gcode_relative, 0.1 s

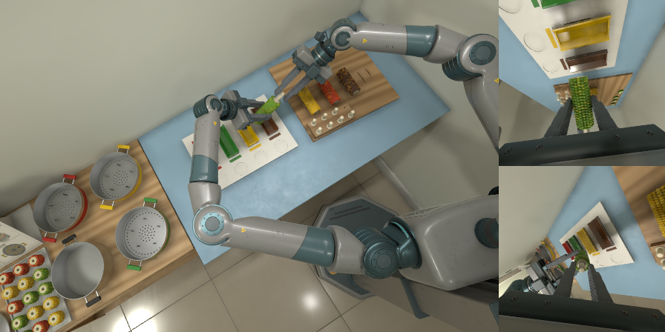R 631 315 240, -12 70 -71, -50 -66 -56, 30. L 619 383 182, 12 -70 -71, 98 17 0, 45. Base. Camera 187 499 1086, 26 -1 -96, -27 -96 -7

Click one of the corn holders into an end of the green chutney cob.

T1 G91 G1 X1.0 Y-13.1 Z7.2 A-0.6 B-0.1 C0.2 S30.1
T2 G91 G1 X0.0 Y0.0 Z0.0 A0.3 B-0.9 C-1.0 S33.2
